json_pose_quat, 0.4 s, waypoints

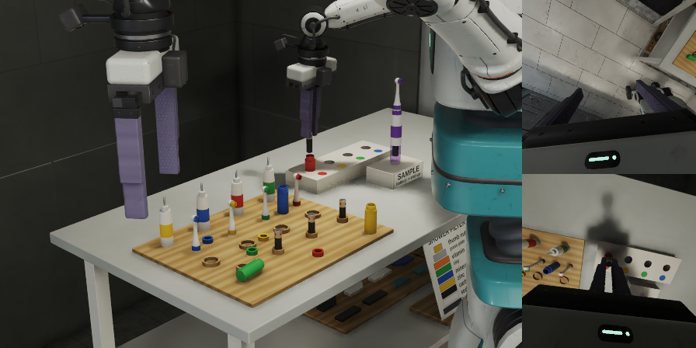R 403 -573 133, 5 -4 -100, -52 -86 1, 13. L 471 422 392, 0 0 -100, 0 -100 0, 128. Base. Camera 178 1340 769, 16 -92 -36, -99 -17 -2
{"right": {"position": [0.403, -0.573, 0.133], "rotation": [0.013, 0.963, -0.269, 0.030], "gripper": 0.013}, "left": {"position": [0.471, 0.422, 0.392], "rotation": [0.000, 1.000, 0.000, 0.000], "gripper": 0.128}, "base": [0.000, 0.000, 0.000]}

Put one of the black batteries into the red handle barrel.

{"right": {"position": [0.403, -0.571, 0.127], "gripper": 0.000}, "left": {"position": [0.471, 0.421, 0.393]}, "base": [-0.001, 0.000, 0.000]}
